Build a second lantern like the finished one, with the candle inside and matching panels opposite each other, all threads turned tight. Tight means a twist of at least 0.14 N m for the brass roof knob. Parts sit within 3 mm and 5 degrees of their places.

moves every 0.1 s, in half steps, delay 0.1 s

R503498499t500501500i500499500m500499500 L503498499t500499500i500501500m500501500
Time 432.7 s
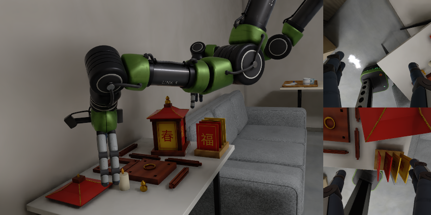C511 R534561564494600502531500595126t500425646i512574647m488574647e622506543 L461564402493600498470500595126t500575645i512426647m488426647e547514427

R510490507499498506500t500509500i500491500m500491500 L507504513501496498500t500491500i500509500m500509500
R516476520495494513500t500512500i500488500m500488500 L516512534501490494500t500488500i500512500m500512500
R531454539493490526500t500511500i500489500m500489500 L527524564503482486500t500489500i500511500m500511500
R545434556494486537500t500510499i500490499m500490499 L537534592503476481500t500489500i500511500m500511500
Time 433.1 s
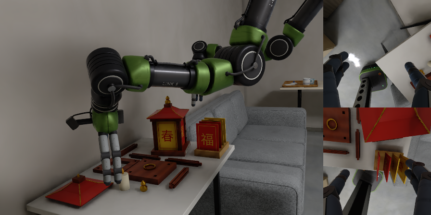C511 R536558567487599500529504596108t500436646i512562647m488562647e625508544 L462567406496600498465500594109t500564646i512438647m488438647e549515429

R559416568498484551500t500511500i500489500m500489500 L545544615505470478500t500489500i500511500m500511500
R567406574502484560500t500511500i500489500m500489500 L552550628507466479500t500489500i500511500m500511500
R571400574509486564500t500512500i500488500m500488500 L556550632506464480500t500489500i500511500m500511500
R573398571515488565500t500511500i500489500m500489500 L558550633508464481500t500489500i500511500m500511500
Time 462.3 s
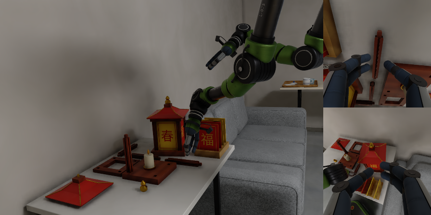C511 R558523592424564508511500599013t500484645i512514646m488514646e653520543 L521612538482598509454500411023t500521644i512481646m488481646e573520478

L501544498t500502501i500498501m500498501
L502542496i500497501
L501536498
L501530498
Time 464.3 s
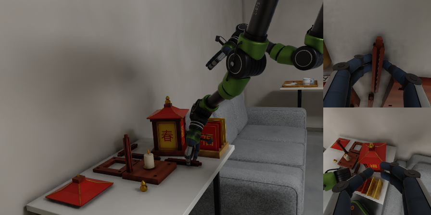C511 R558523592424564508511500599013t500484645i512514646m488514646e653520543 L521622538482598509454500411017t500518646i512483647m488484647e570516485

L502502496500500500500t500481491i500514494m500515494
Lt500473486i500520491m500521491
Lt500475487
Lm500521491
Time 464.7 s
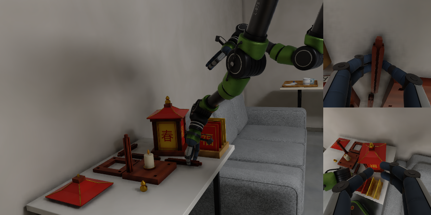C511 R558523592424564508511500599013t500484645i512514646m488514646e653520543 L521622538482598509455500411014t500515644i512484646m488484646e570516485

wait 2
L500490496
L500478496
L502462496502500501500t500479490i500518492m500520492
L501454498505496498500t500484493i500514494m500516494
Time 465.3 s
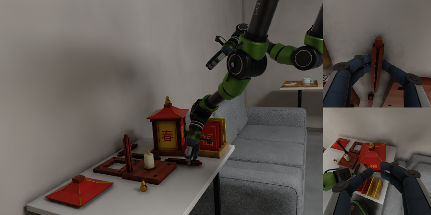C511 R558523592424564508511500599013t500484645i512514646m488514646e653520543 L521621538482598509454500411014t500515644i512484646m488484646e571518482

L500448496515482492500
L495448493525468486500t500483492i500515494m500517493
L493450487535454480500t500480491i500517493m500519492
L492456485541446474500t500478489i500519492m500521491
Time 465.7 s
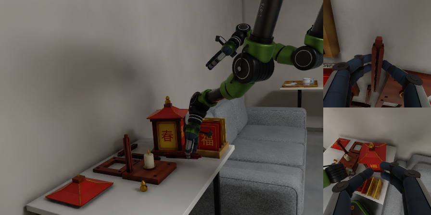C511 R558523592424564508511500599013t500484645i512514646m488514646e653520543 L521612537485597517466511407014t500515644i512484646m488484647e573521473

L492462482546444470500t500477488i500520491m500522490
L491466479547442468500
L490468476547442468500t500477489
L490468476546442470500
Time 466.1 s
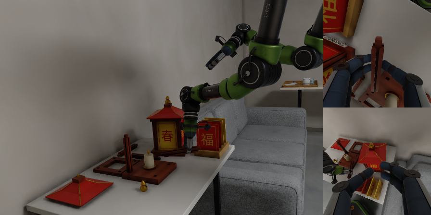C511 R558523592424564508511500599013t500484645i512514646m488514646e653520543 L519606535492592538502539408014t500515644i512484646m488484647e575524463

L488468476546442470500
L486470475547442471500t500480490i500518492m500520491
L482470470546442473500t500485494i500514495m500516494
L479470468548442474500
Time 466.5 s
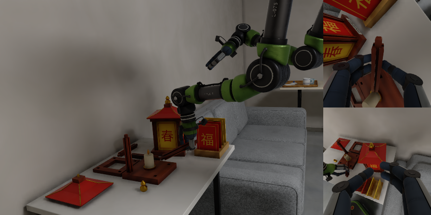C511 R558523592424564508511500599013t500484645i512514646m488514646e653520543 L517600531491580559540558429014t500515644i512484646m488484647e580525455

L474468468549442476500t500484494
L470468468550440479500
L466468466549440481500
L463468467549440481500
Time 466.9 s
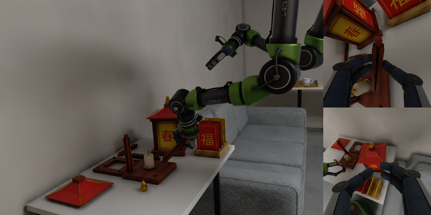C511 R558523592424564508511500599013t500484645i512514646m488514646e653520543 L512595526477563574567565466014t500516645i512485646m488485647e586526449

L463468464549440481500
L461470463547438480500
L460472460548440478500
L457472461550440479500
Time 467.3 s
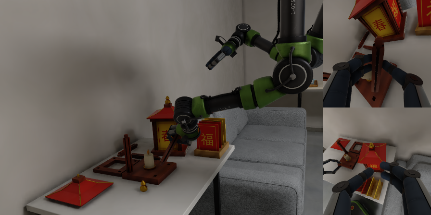C511 R558523592424564508511500599013t500484645i512514646m488514646e653520543 L504589521455545577579560511014t500516645i512485646m488485647e593525447

L458472459550440479500
L456472459550440479500
L456474456550442479500
L454476455553444478500i500514494
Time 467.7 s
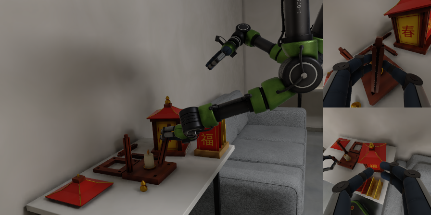C511 R558523592424564508511500599013t500484645i512514646m488514646e653520543 L496584514434530569574540554014t500516645i512485646m488485647e597525446

L452480454553446478500
L456488456550450479500m500516493
L463504462541460483500
L473518470529470488500
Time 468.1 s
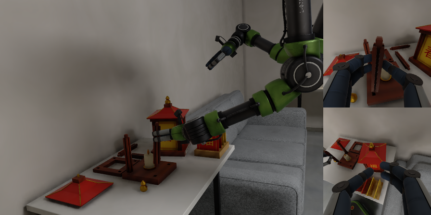C511 R558523592424564508511500599013t500484645i512514646m488514646e653520543 L488581506418522553556510582014t500516645i512485646m488485646e597525447

L484530483517482493500
L493532492
L499524497
hold
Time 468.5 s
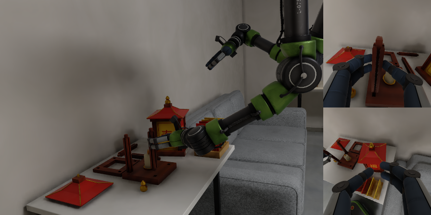C511 R558523592424564508511500599013t500484645i512514646m488514646e653520543 L485586503414520547547499588014t500516645i512485646m488485646e593525447

hold
hold
hold
L502500501
L504504502497498501500
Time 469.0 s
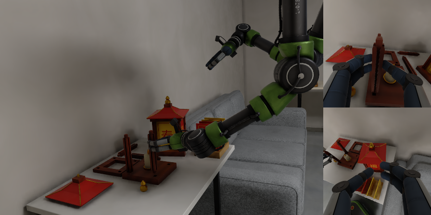C511 R558523592424564508511500599013t500484645i512514646m488514646e653520543 L485587503414520547547499588014t500516645i512485646m488485646e593525448

L503506504496496500500
L504508505494494499500
L503508504
L504512502496498500500
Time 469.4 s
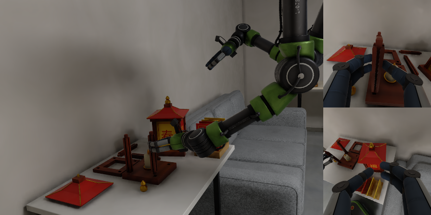C511 R558523592424564508511500599013t500484645i512514646m488514646e653520543 L485589504413522544545502589014t500516645i512485646m488485646e593525447

L503512499
L501512498
L501512498
L501514498
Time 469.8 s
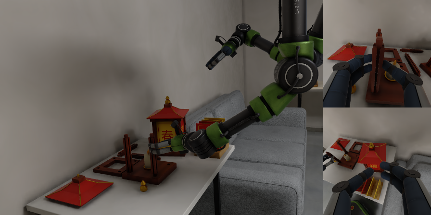C511 R558523592424564508511500599013t500484645i512514646m488514646e653520543 L485591504413522543545503589014t500516645i512485646m488485646e592525447

L503514499
L503512499
L503510499
hold
